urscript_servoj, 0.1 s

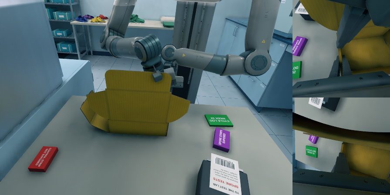R joints 20 17 -47 104 43 -93 37, 436 -19 92, -8 31 -95, 25 -91 -32, 0. L joints 20 9 -81 103 -7 -100 94, 393 -24 41, 46 13 -88, 27 -96 0, 9. Torso joints 946. Base. Camera 954 46 488, -80 -23 -55, -30 95 4
servoj([0.3556, 0.3048, -0.8137, 1.8175, 0.7484, -1.6291, 0.6513]) # right
rq_move(255) # right
servoj([0.3531, 0.1629, -1.4114, 1.7933, -0.1158, -1.7393, 1.6446]) # left
rq_move(236) # left
set_torso([0.946])
set_base([0.000, 0.000, 0.0000])

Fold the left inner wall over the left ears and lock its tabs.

servoj([0.3433, 0.2998, -0.8303, 1.7755, 0.7190, -1.5983, 0.6369]) # right
servoj([0.3535, 0.1616, -1.4094, 1.7932, -0.1140, -1.7410, 1.6454]) # left
rq_move(239) # left
set_torso([0.943])
set_base([0.000, 0.000, 0.0002])
